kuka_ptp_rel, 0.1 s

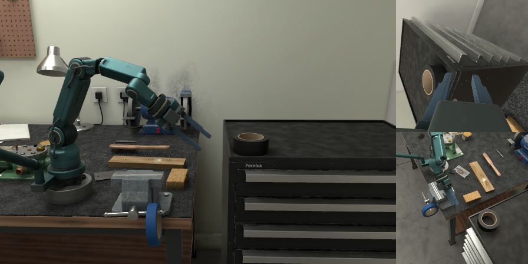R joints 13 19 85 34 34 35, 442 -59 214, 74 16 -65, -60 -28 -75, 33. Camera 521 -980 511, -9 96 -28, 100 10 0

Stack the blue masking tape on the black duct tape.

PTP_REL {A1 4.35, A2 1.04, A3 -0.08, A4 4.19, A5 2.81, A6 3.64}
